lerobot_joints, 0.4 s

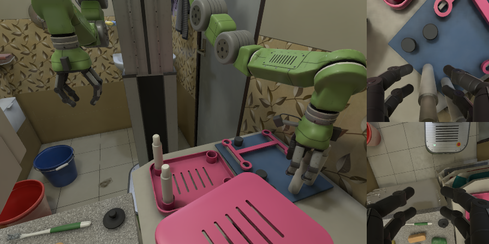R joints 1 -61 90 90 106 163 15, 335 -203 232, 0 0 -100, 0 100 0, 39, tips 18 -28 147, 18 27 146, -18 27 146, -18 -27 146. L joints 18 30 20 48 139 121 84, 595 367 107, -1 0 -100, -81 59 0, 46, tips 18 31 147, 18 -31 146, -18 -31 147, -18 31 146. Torso joints 837. Base. Camera 901 2 487, -82 15 -55, 18 98 -1
{"right_j1.pos": 1.4, "right_j2.pos": -60.9, "right_j3.pos": 89.6, "right_j4.pos": 89.6, "right_j5.pos": 106.3, "right_j6.pos": 163.5, "right_j7.pos": 14.9, "right_grip.pos": 31, "right_thumb_x.pos": 18.4, "right_thumb_y.pos": -28.0, "right_thumb_z.pos": 146.5, "right_index_x.pos": 18.4, "right_index_y.pos": 27.5, "right_index_z.pos": 146.3, "right_middle_x.pos": -18.4, "right_middle_y.pos": 27.5, "right_middle_z.pos": 146.3, "right_ring_x.pos": -18.4, "right_ring_y.pos": -27.5, "right_ring_z.pos": 146.3, "left_j1.pos": 18.3, "left_j2.pos": 29.8, "left_j3.pos": 19.6, "left_j4.pos": 48.1, "left_j5.pos": 138.6, "left_j6.pos": 121.0, "left_j7.pos": 84.4, "left_grip.pos": 37, "left_thumb_x.pos": 18.4, "left_thumb_y.pos": 31.2, "left_thumb_z.pos": 146.8, "left_index_x.pos": 18.4, "left_index_y.pos": -31.0, "left_index_z.pos": 146.4, "left_middle_x.pos": -18.4, "left_middle_y.pos": -31.2, "left_middle_z.pos": 146.9, "left_ring_x.pos": -18.4, "left_ring_y.pos": 31.3, "left_ring_z.pos": 146.3, "t1.pos": 837.3, "forward.pos": 0.0, "left.pos": 0.0, "turn_left.pos": 0.0}

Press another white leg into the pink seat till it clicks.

{"right_j1.pos": 1.4, "right_j2.pos": -60.9, "right_j3.pos": 89.6, "right_j4.pos": 89.6, "right_j5.pos": 106.3, "right_j6.pos": 163.5, "right_j7.pos": 14.9, "right_grip.pos": 32, "right_thumb_x.pos": 18.4, "right_thumb_y.pos": -28.2, "right_thumb_z.pos": 146.5, "right_index_x.pos": 18.4, "right_index_y.pos": 28.2, "right_index_z.pos": 146.4, "right_middle_x.pos": -18.4, "right_middle_y.pos": 28.2, "right_middle_z.pos": 146.4, "right_ring_x.pos": -18.4, "right_ring_y.pos": -28.2, "right_ring_z.pos": 146.4, "left_j1.pos": 18.3, "left_j2.pos": 31.5, "left_j3.pos": 14.8, "left_j4.pos": 46.4, "left_j5.pos": 142.8, "left_j6.pos": 113.4, "left_j7.pos": 88.6, "left_grip.pos": 36, "left_thumb_x.pos": 18.4, "left_thumb_y.pos": 31.8, "left_thumb_z.pos": 146.7, "left_index_x.pos": 18.4, "left_index_y.pos": -30.7, "left_index_z.pos": 146.4, "left_middle_x.pos": -18.4, "left_middle_y.pos": -31.2, "left_middle_z.pos": 146.8, "left_ring_x.pos": -18.4, "left_ring_y.pos": 31.2, "left_ring_z.pos": 146.4, "t1.pos": 837.3, "forward.pos": 0.0, "left.pos": 0.0, "turn_left.pos": 0.0}
